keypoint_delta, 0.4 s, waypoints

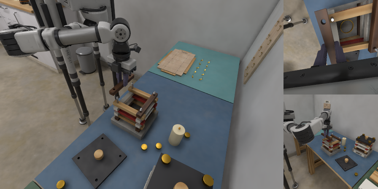R -63 397 494, 0 100 0, 86 0 -51, 21. Base. Camera 613, 4 69 73, 100 -6 0

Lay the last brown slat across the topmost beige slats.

R513508488508500496494500504 B500500500
